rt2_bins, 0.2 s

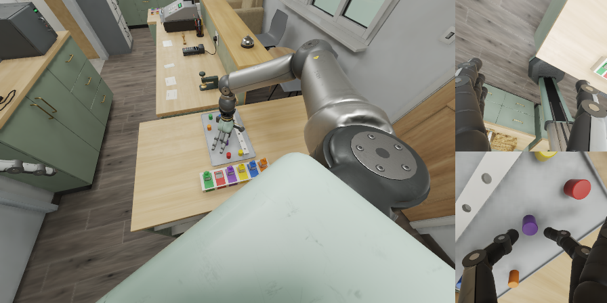R 518 -354 916, -3 6 -100, -42 90 7, 35, tips 0 -27 145, 23 100 131, 0 26 146, -23 102 129. L 491 269 1253, 0 0 -100, 0 -100 0, 126, tips 0 76 145, 23 -74 147, 0 -74 147, -23 -74 147. Base. Head -38 57. Camera 111 -44 1577, 43 -34 -84, -62 -79 0

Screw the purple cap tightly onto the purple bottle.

0 128 128 118 128 128 128 182 128 128 128 128 128 128 128 128 128 128 128 128 128 128 128 128 128 128 0 128 128 128 128 128 128 128 128 128 128 128 128 128 128 128 128 128
